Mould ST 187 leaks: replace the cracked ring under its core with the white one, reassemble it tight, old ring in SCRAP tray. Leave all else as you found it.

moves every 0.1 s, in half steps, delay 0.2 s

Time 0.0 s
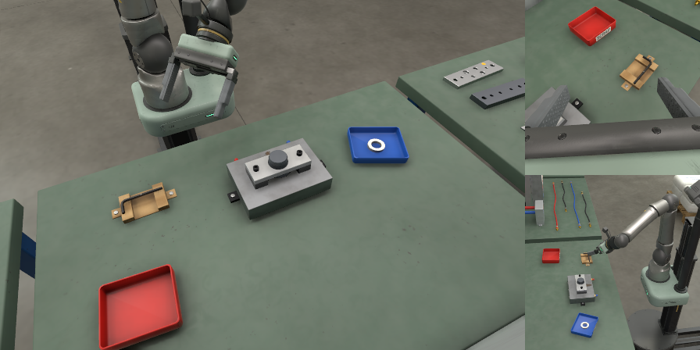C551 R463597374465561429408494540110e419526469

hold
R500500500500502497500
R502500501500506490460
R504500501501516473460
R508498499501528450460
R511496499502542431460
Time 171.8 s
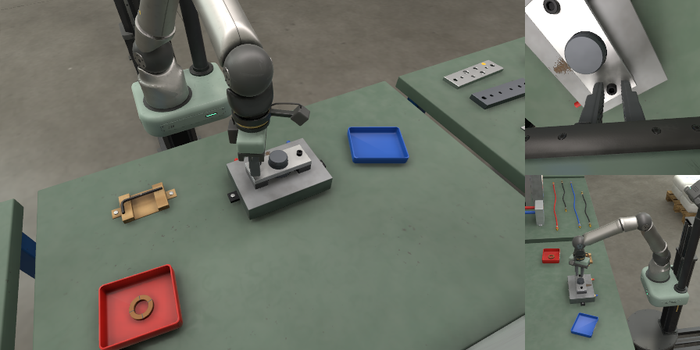C551 R494627360500600500511500401021e455542437

R500500500500384500500
R500500500500382500500
R500500500500382500500
R500500500502384501500
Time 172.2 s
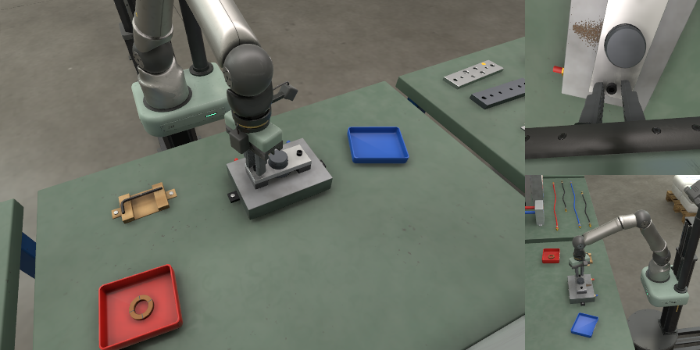C551 R494627360500600500584500445021e450541435

R500500500502384501500
R500500500501384498500
R500500500501384498500
R500500500500382500500
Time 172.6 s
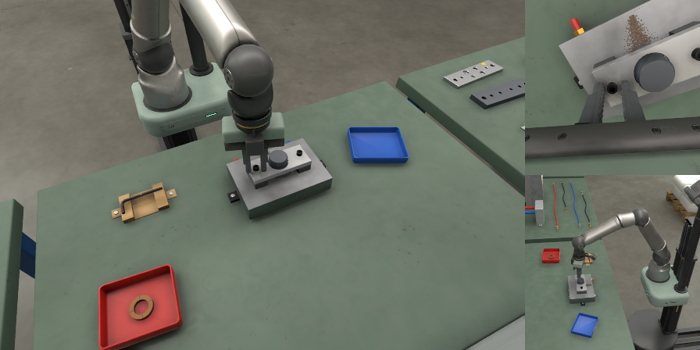C551 R494627360500600500595500530021e446541432

R500500500500382500500
R500500500500382500500
R500500500500382500500
R500500500500384500500
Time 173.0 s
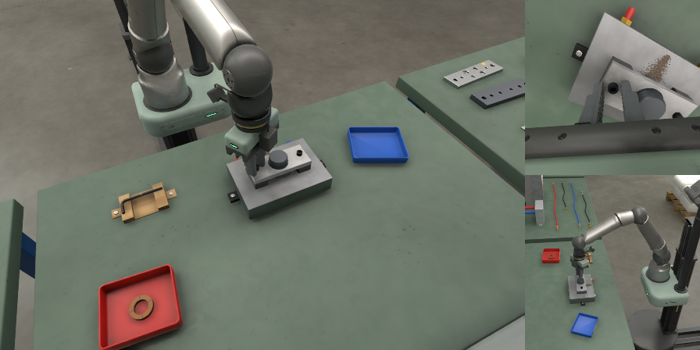C551 R494627360500600500536500593021e442541429

R500500500500384500500
R500500500500382500500
R500500500500382500500
R500500500500384500500
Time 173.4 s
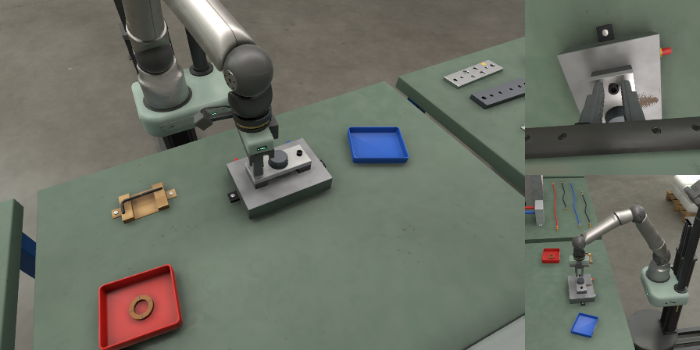C551 R494627360500600500450500586021e438542426

R500500500501392498500
R500500500501406498500
R498500499500444500500
hold
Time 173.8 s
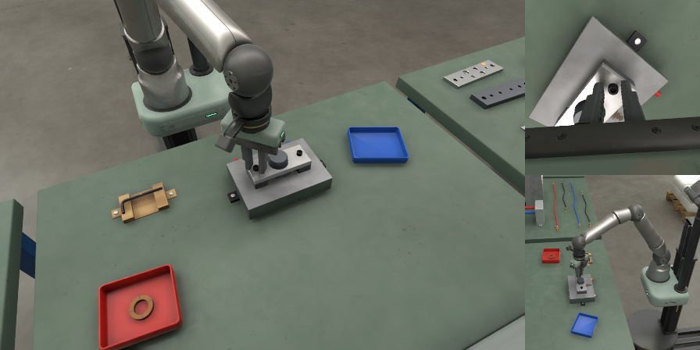C551 R494627360500600501403500523021e434543423

R500500500500498500500
hold
R500500500500500500479
hold
hold
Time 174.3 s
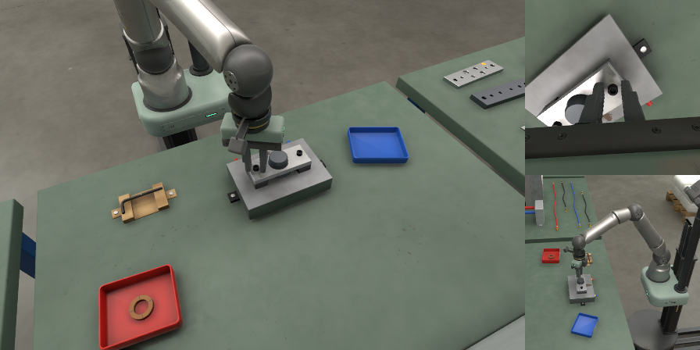C551 R494627360500600500401500515021e434543422

hold
R500500500500506500500
R500500500500540500500
R500500500500578500500
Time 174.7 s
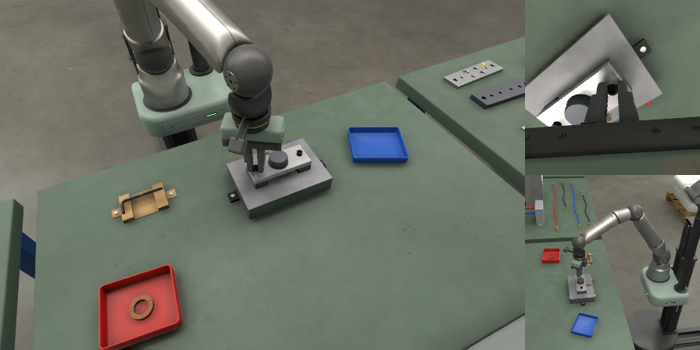C551 R494627360500600501401500515012e434543422

R502500501500602500500
R502500501500610500500
R503500500500614500500
R503500500499616502500
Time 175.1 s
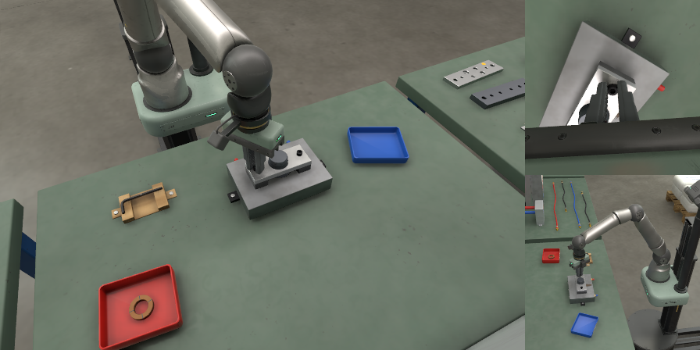C551 R494627360500600501428500569012e437542425

R503500500499614502500
R503500500500614500500
R502500497498616499500
R502500497498616499500
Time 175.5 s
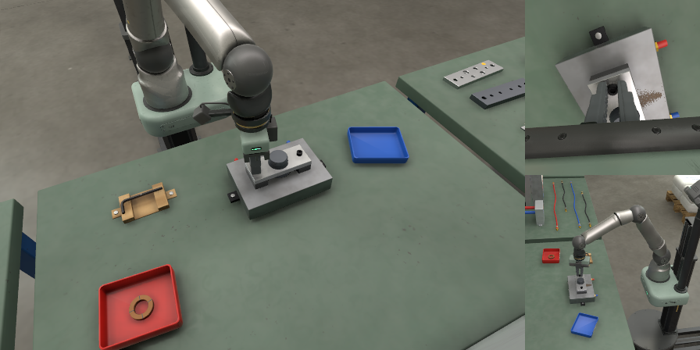C551 R493627360499600501507499600012e441541428

R502500497498614499500
R502500497498614499500
R502500497499616502500
R501500496499616502500
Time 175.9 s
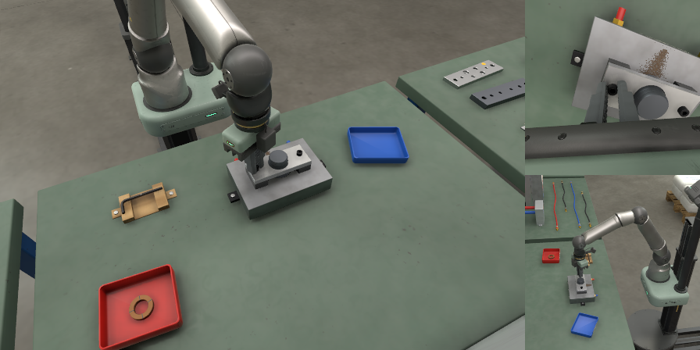C551 R494627361500600501581500559012e445541431

R501500496498616499500
R501500496498616499500
R499500494499616502500
R499500494499616502500
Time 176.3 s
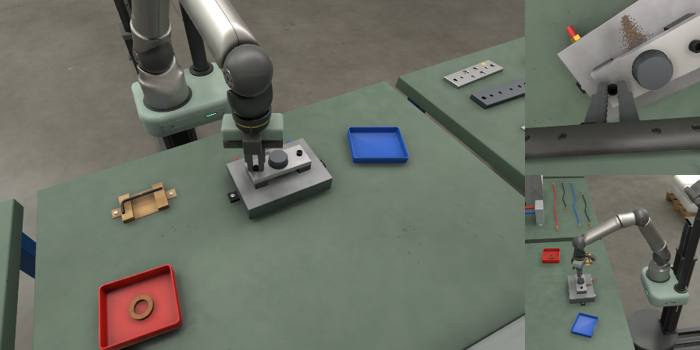C551 R494627361500600501597500475012e449541433

R498500496497616500500
R500500497497614500500
R503500500500614500500e528506516
R501500498500614500500
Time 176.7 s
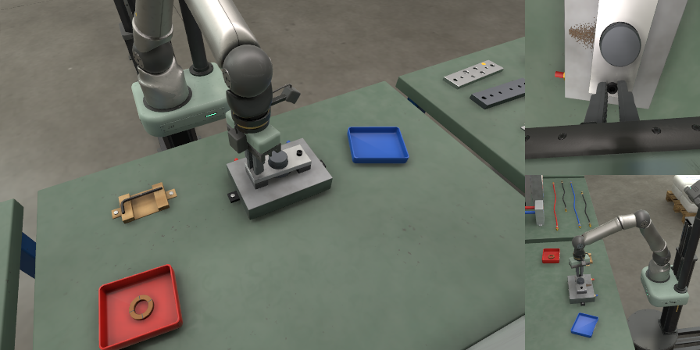C551 R493627360500600500543500410012e453542436

R502500497498608499500
R501500498498594499513
R500500497499558502500
hold
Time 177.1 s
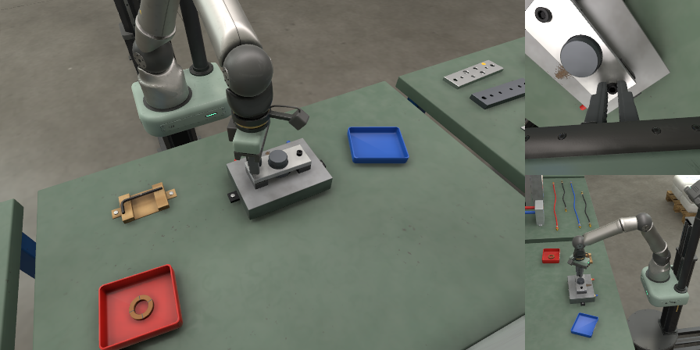C551 R494627360500600500463501407012e458543439

R500500500500504500500
hold
hold
hold
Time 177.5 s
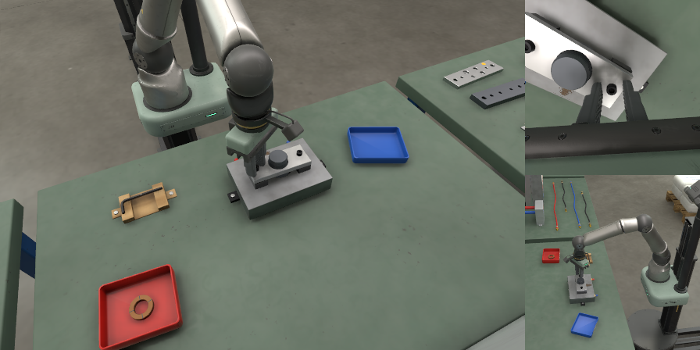C551 R494627360500600500448500415025e458543439

R498488499
R498478499500498500500
R497478500500494500500
R493484500498486499495
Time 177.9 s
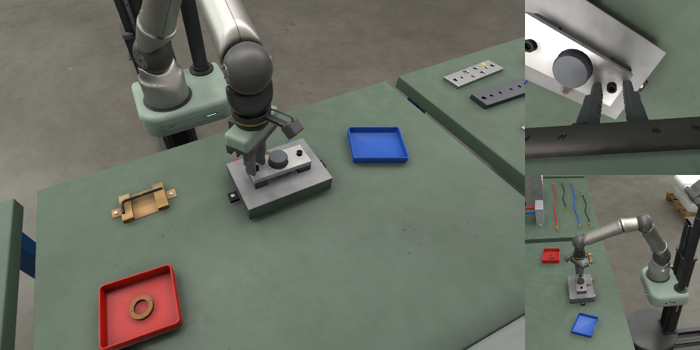C551 R494625360500600500448500414025e458543440

R481492498496468499500
R468496498494448498500
R461500498491430498500
R455500496488420499500
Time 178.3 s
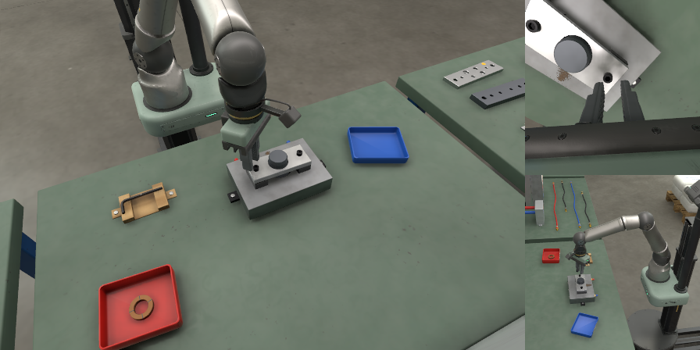C551 R490623360501600498470498405020e453540441

R454500498487416500500
R453500499488416503500
R453502499486416505500
R452504496485416506500
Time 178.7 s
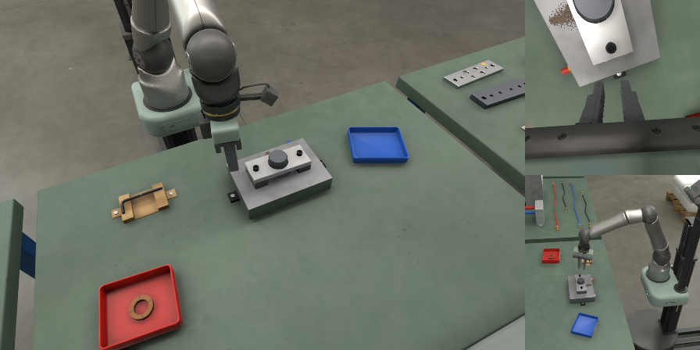C551 R480623359505599490532489406020e443535444

R452504496486418509500
R452506496484418511500
R451506498484418511500
R451506498483418512500
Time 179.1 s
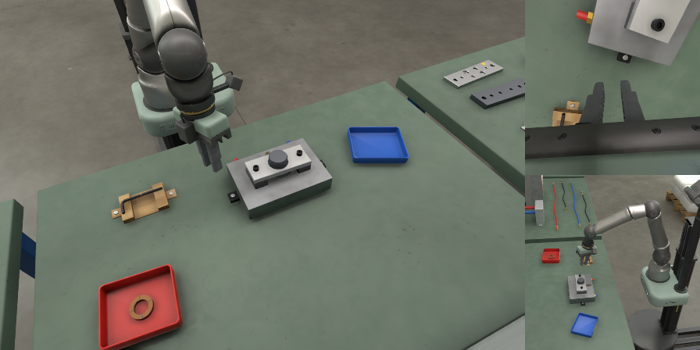C551 R469624359507598482582484444020e434532447

R454508498482418514500
R454508498481418515500
R452510496482418517500
R451512498481420518500
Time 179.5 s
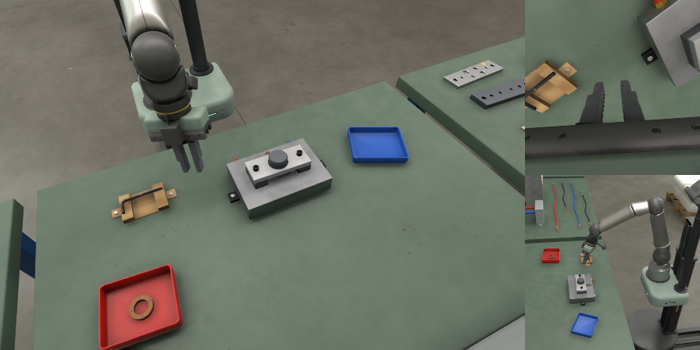C551 R459625358511596475599490505020e427529451

R451512498480420520500
R453512499479420521500
R454514498477422523500
R452514496478422526500
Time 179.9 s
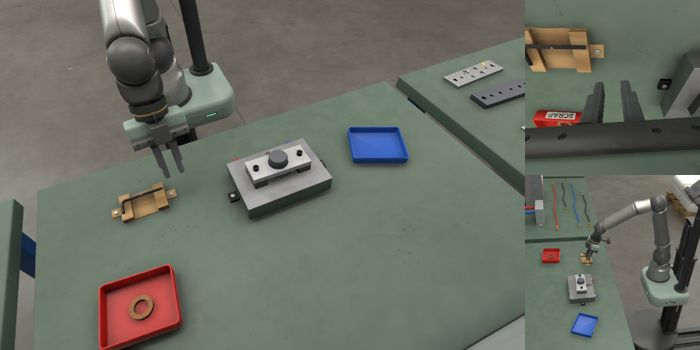C551 R448628358514594468578509562020e422528454

R452514496477422527500
R452516496477424527500
R453516499475424529500
R456518499475426529500
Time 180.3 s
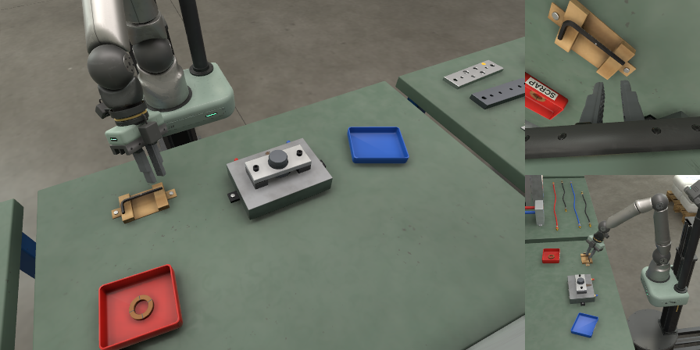C551 R437631358517591461528533590020e419528455

R458516498477434527500
R464514498481444525500
R476510499487462517500
R487506497493480510500
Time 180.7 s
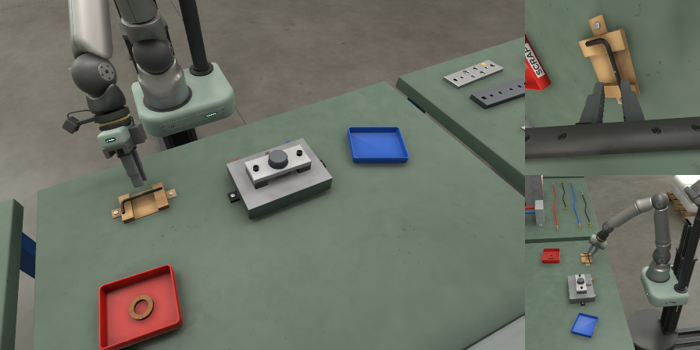C551 R428635357520587455475548584020e416528455

R496502499496492505500
R500502500499496502500
hold
R500500500
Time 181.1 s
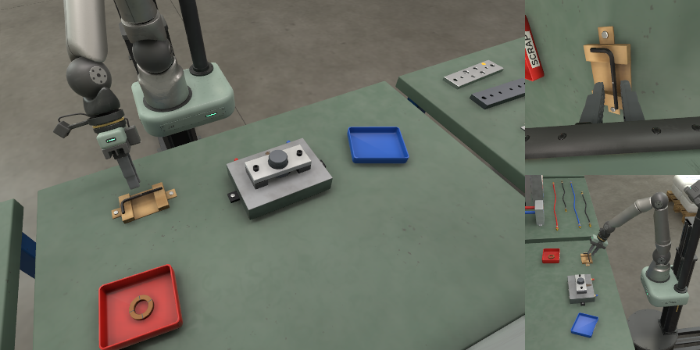C551 R427636357520587454465550579020e416528454

R500498500500500500494
R500502500
R500506497
R502514494
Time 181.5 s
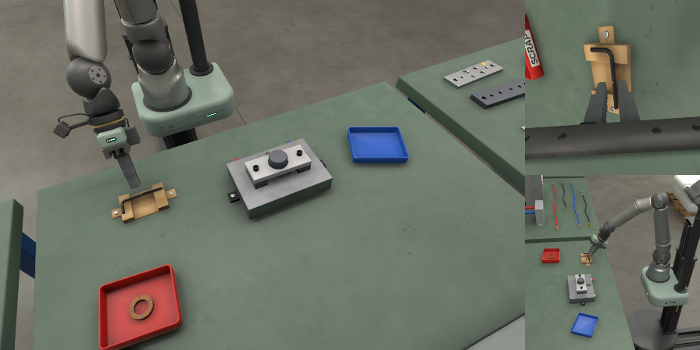C551 R427636357520587454465550579014e416528454

R502520491
R501524488500502500500
R504524488
R504516491
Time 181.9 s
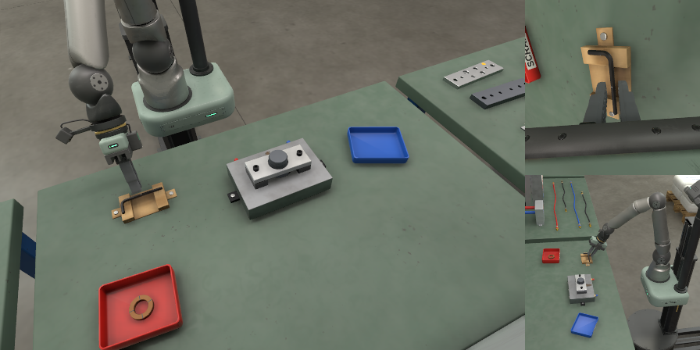C551 R427640355520587454465550579014e416529450

R504508495
hold
hold
R498500499500500500486
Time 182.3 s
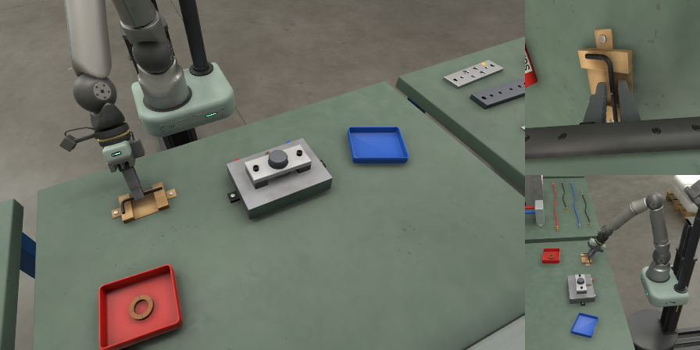C551 R428642354520587454465550579014e416530447

hold
R500500500
hold
hold
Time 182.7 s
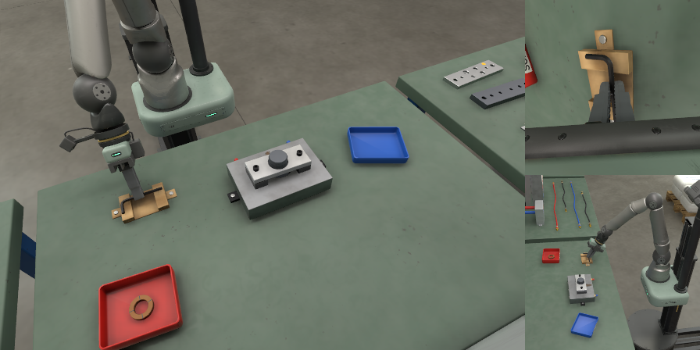C551 R428642354520587454465550579005e416530447

hold
R500486500
R500474500
R507472500504502495500
R518474499510508490500
R546470500523520477500
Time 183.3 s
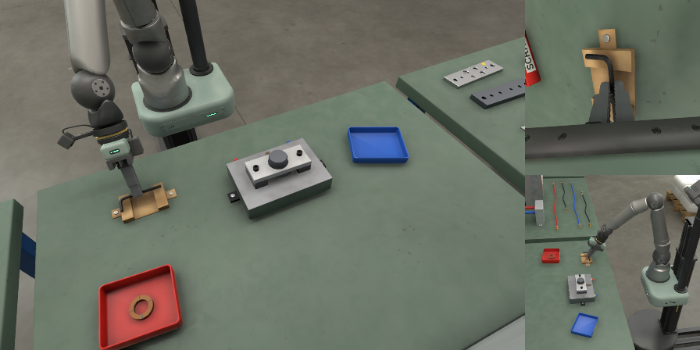C551 R428639354520587454466550580005e416529450

R574464499536532462500
R595462497552542455500
R608458497563550450500
R614458499569552452500
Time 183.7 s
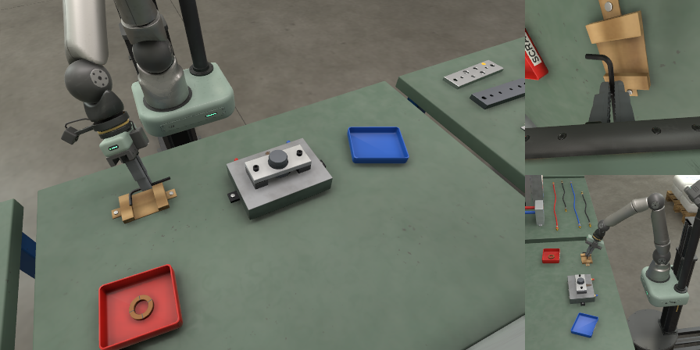C551 R440632354532589468491536593005e419530446

R614460499573550458500
R615466498578548464500
R615468498581546466500
R611472497585544472500
